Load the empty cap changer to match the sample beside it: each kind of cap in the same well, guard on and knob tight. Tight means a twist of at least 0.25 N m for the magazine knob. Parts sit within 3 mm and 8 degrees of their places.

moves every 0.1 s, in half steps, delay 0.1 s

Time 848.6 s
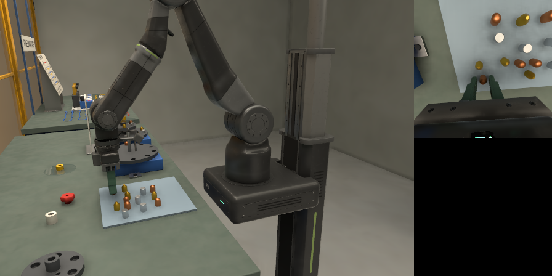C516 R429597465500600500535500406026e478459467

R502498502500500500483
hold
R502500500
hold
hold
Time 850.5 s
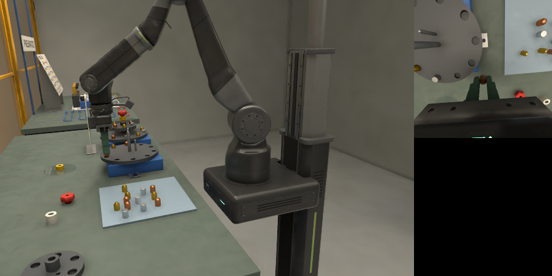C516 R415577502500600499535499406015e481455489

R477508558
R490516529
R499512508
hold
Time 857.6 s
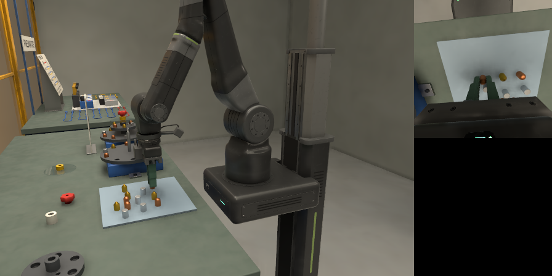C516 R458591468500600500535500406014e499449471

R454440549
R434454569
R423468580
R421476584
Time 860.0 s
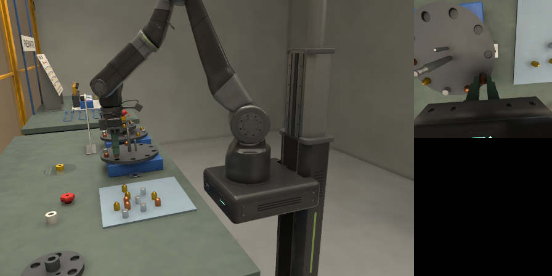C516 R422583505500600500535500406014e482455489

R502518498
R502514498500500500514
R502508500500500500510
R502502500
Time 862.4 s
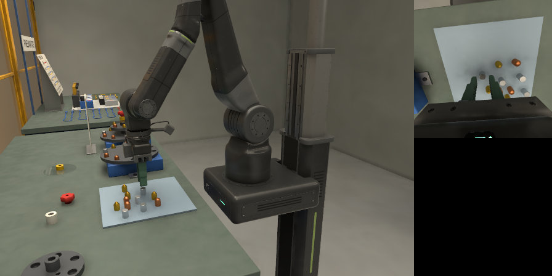C516 R452590464500600500535500406026e496450469

hold
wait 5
R500500502
hold
hold
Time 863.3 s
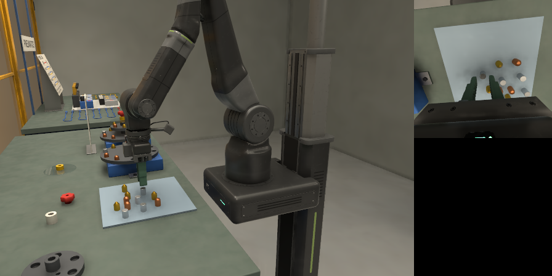C516 R452590464500600500534500406026e496450469

hold
R498488500
R490478499
R464480499
R436488499
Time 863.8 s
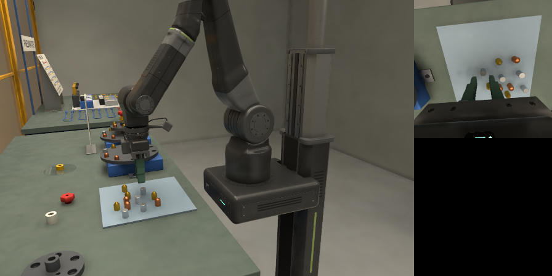C516 R448587464500600500534500406026e497450471

R412496499
R402502498
R404506498
R414510499
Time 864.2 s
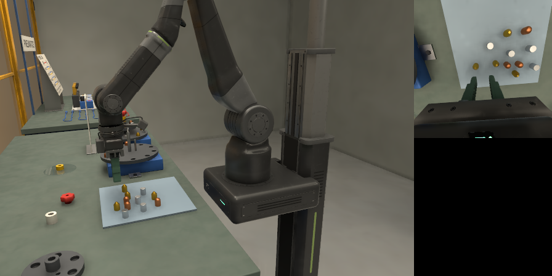C516 R429587463500600500534500406026e485455469

R442514499
R470516500
R492510499
hold
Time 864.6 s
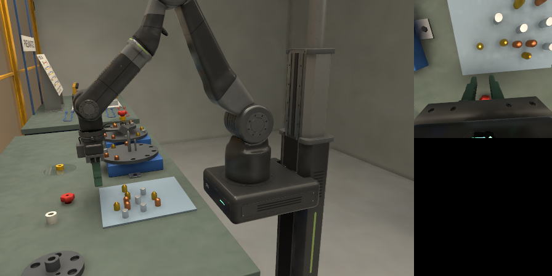C516 R420590463500600500534500406026e478459468

R502500500
hold
R502498500
R506488498
R514478495
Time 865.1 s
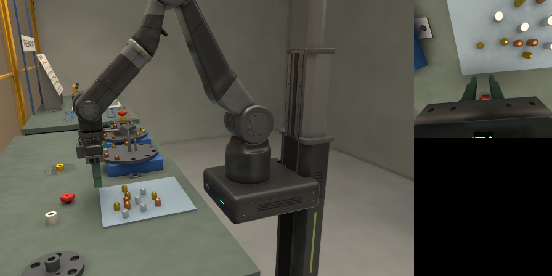C516 R420590463500600500535500406026e478459468

R539478485
R566484475
R587494465
R595502461
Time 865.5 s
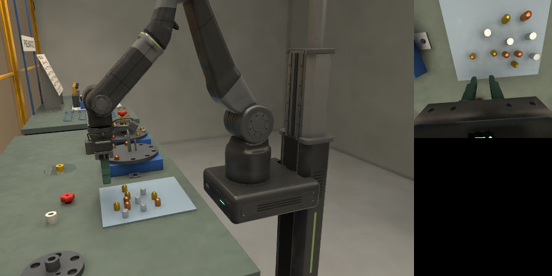C516 R432586458500600500534500406026e488454467

R593506461
R585508467
R560514477
R533516489
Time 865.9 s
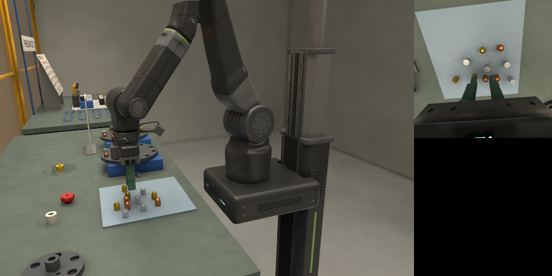C516 R449589451499600500534500406026e497451464

R512512497
R504504500
hold
hold
R500512500
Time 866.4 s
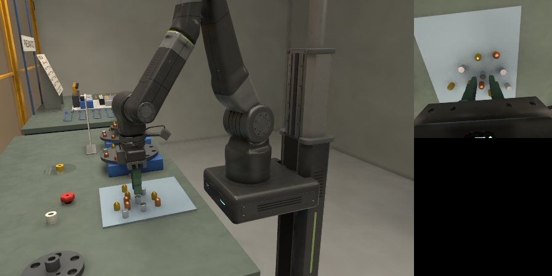C516 R451590450500600500535500406026e496452463

R502524500
R502532500
R502528500
R502518502
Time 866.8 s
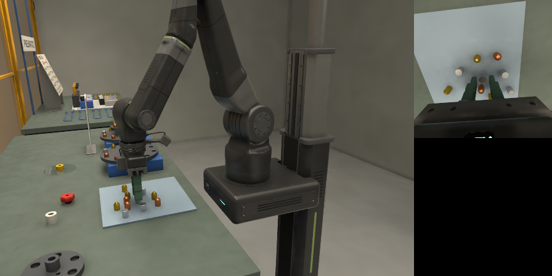C516 R451596450500600500535500406026e491455459

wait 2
R502498500500500500482
hold
R500498500
hold
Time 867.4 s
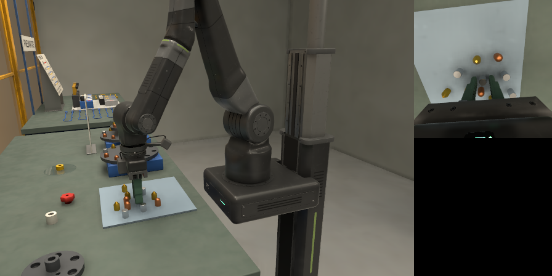C516 R451597450500600500535500406026e491455459

hold
hold
R502498502
R502486502
R502472502
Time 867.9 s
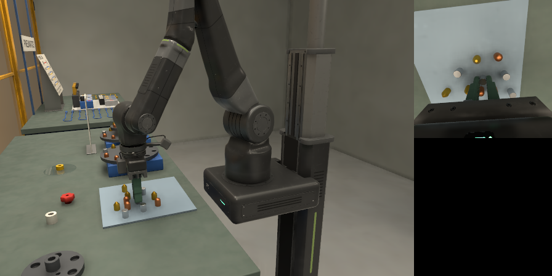C516 R451597450500600500535500406015e492455460

R497452512
R494438526
R486442555
R480454581
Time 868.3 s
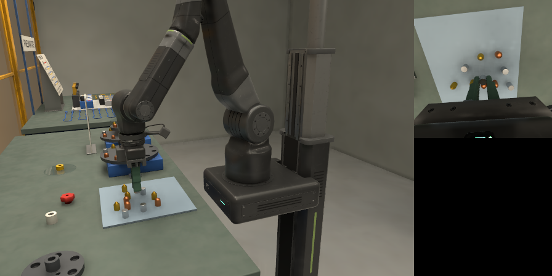C516 R450586454500600500535500406015e500449469

R474466596
R474474600
R472480602
R472484604
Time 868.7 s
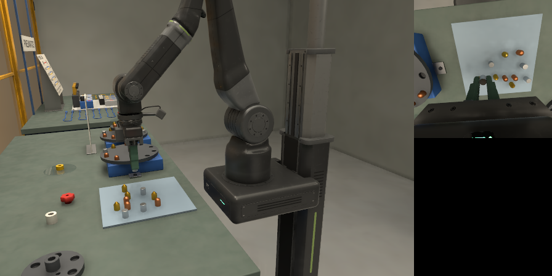C516 R445579474500600499534499406015e501448479

R472488604
R474490602
R474494596
R477502584
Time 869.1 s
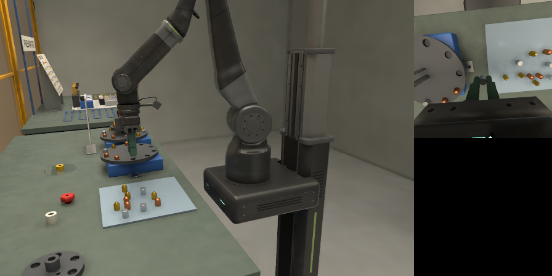C516 R439576496500600499534499406015e498448486

R486512555
R494518526
R499514508
hold
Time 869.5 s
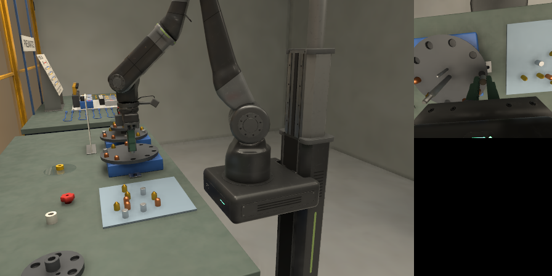C516 R436579506500600500535500406015e493450489

hold
hold
hold
R500508500
R500518500
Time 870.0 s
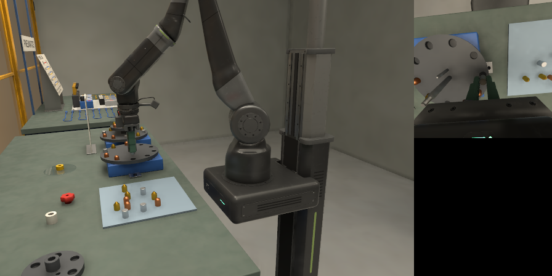C516 R436580506500600500535500406015e492450489

R500524500
R500522500
R502518500
R502514500500500500515
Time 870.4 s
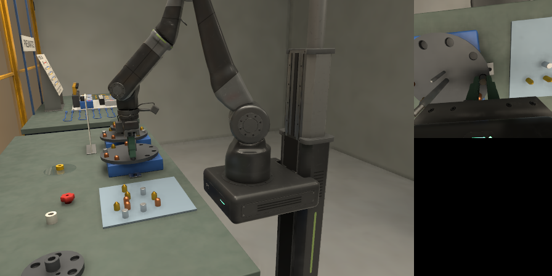C516 R436585506500600500535500406015e488452489

R502508500500500500509
hold
hold
R502500498
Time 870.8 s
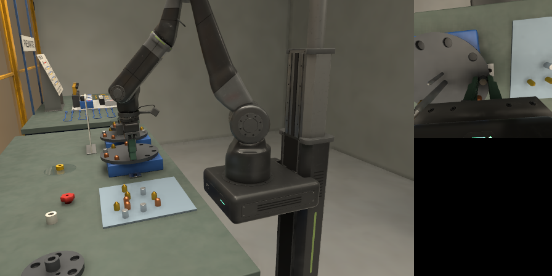C516 R436586506500600500535500406024e487452489

hold
R502498500
R502486500
R500472496
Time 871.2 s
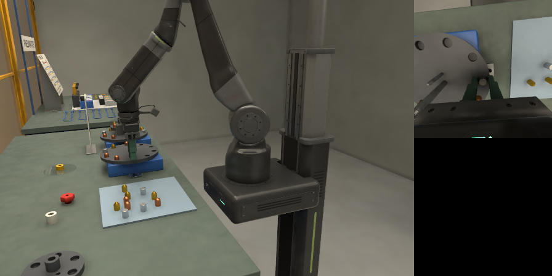C516 R436585506500600500534500406024e488452489

R501464484500500500505
R503466468
R503484438
R505504410
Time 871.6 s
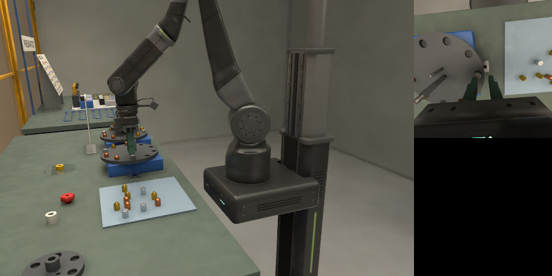C516 R436579499500600500534500406024e494450486

R504518396500498500505
R504524394
R504532400
R505534412
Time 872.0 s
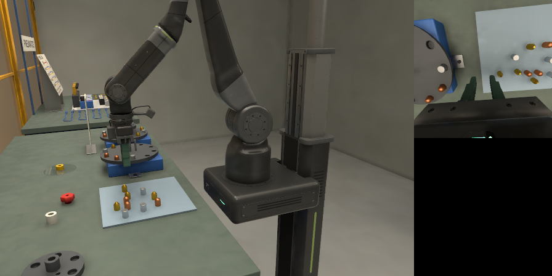C516 R436584477501600501535500406029e491451476

R503534442
R502530472498500502503
R501518492
R502504498500500500494
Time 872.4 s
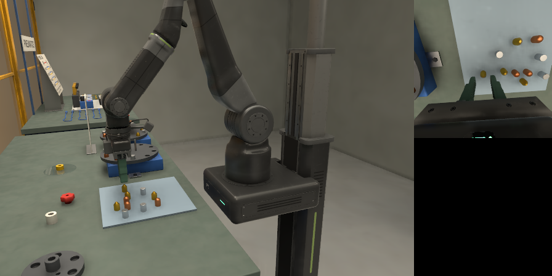C516 R437590469500600500535500406032e487454471

R502500500
hold
R502500502500500500504
R502498502
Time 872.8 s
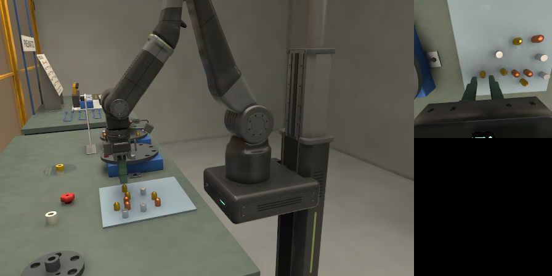C516 R437590469500600501535500406026e487454471

hold
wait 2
R502512500
R502526500
R502532500
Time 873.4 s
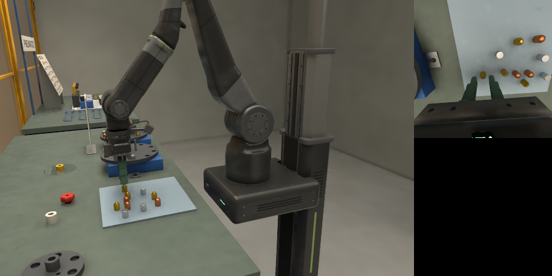C516 R437593469500600501535500406026e484455470

R500528500
R502516500
hold
hold
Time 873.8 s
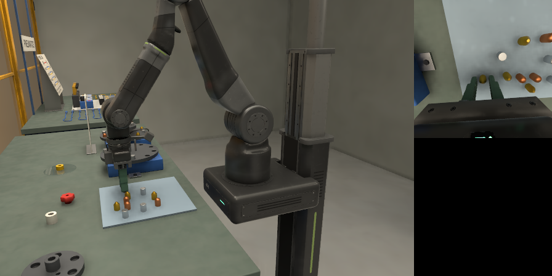C516 R437597469500600501535500406026e481457469

R502498500498500502483
hold
hold
hold
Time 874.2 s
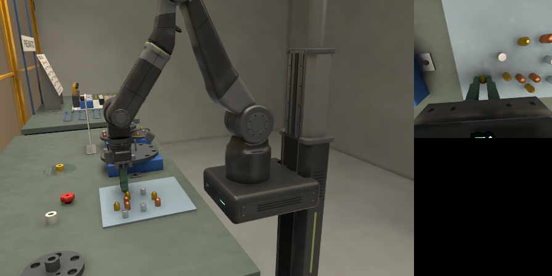C516 R437597469500600500535500406015e481457469

hold
R500486502
R502472504
R506456521500502500500
R513450543
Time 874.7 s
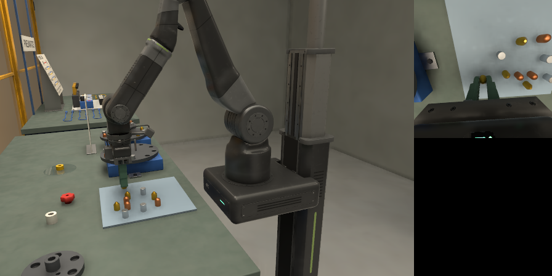C516 R437592471500600500535500406015e486454472

R517450570500504500500
R519454590502506500500
R522458598502506500500
R524464600502506498500
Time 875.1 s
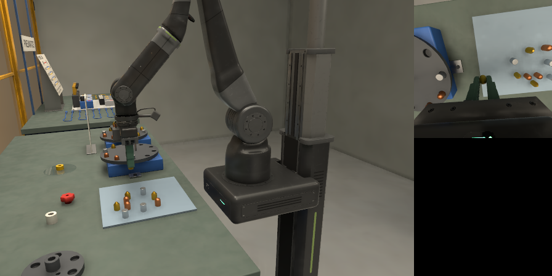C516 R441582488499600500532500405015e496449482

R524468600502506498500
R520472600502506500500
R519482588
R516496572502504500500
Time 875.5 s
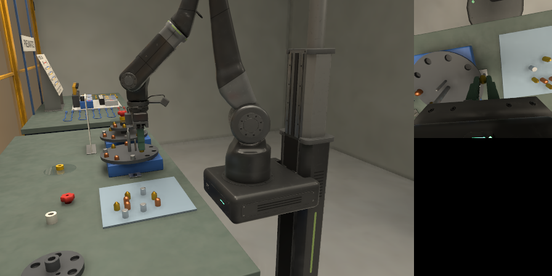C516 R445576509500600500528500404015e502447490

R511512543
R505522518
R502516504
R500506500500500500500
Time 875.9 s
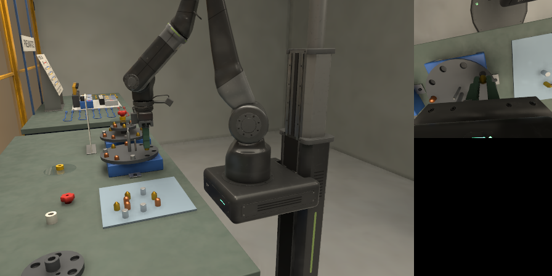C516 R446579515500600500527500404015e499448492

hold
hold
R502508500
R502516500
R502522500
